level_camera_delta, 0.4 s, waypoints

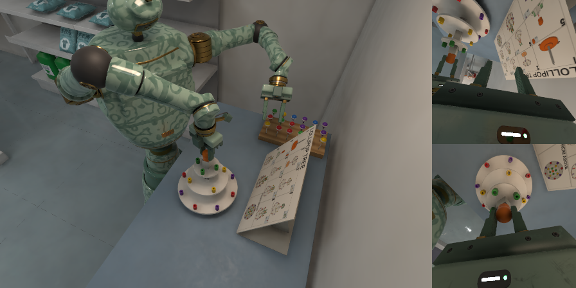R -27 646 531, 2 100 1, 72 -1 -70, 30. L 220 607 678, -15 68 -72, 98 1 -19, 50. Base. Camera 892, 1 74 67, 100 -1 0

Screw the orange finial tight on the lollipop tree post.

R498499499500480501516 L500500500 B500500500
